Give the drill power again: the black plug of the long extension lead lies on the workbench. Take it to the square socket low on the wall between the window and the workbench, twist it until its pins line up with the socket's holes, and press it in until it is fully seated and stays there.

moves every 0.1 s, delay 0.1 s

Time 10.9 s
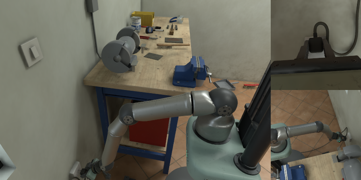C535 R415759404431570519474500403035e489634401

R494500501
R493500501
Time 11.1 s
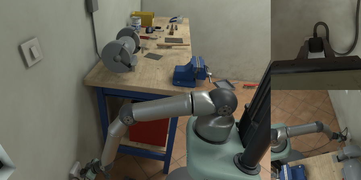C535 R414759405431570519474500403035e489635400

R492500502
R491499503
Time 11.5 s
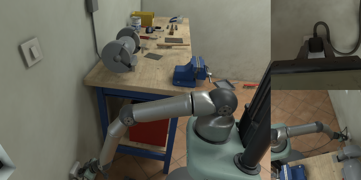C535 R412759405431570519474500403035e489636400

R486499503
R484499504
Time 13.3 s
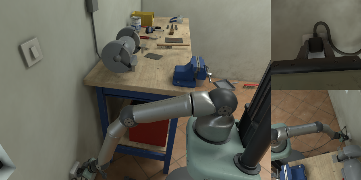C535 R409759406431570518474500403036e490637400

R501500500
hold
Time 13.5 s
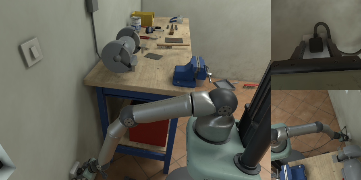C535 R410759406431570519474500404057e490637400

R505498499500500499520e499495505
R514492496
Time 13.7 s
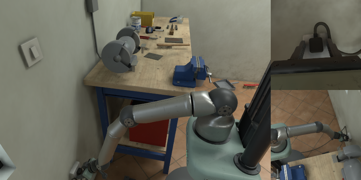C535 R410759406431570519473500404072e490637399

R525486494
R536481491
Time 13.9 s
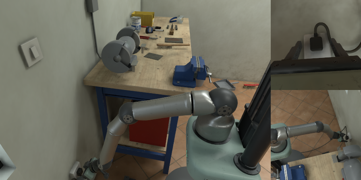C535 R413758405431570519473500404077e489634401

R542477490
R543476490
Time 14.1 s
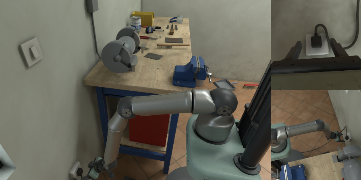C535 R423752402431570519474500404077e488627403

R540479491
R533483493
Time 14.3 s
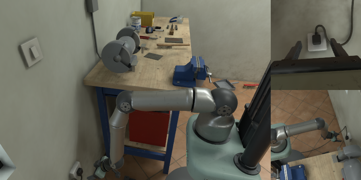C535 R430748400431570519474500404077e487619403

R522489495
R509496498
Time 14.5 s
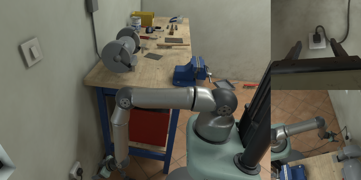C535 R439744398431570519474500404077e486614404

hold
hold
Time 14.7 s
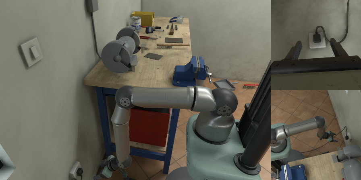C535 R440743398431570519473500404077e486613404

R500500500
hold
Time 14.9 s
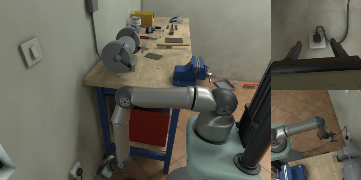C535 R440743398431570519473500404077e486613404

hold
hold
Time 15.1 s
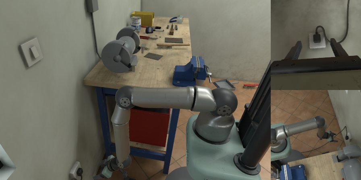C535 R440743398431570519473500404077e486613404

hold
hold
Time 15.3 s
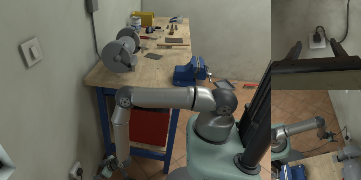C535 R440743398431570519473500404077e486613404

done
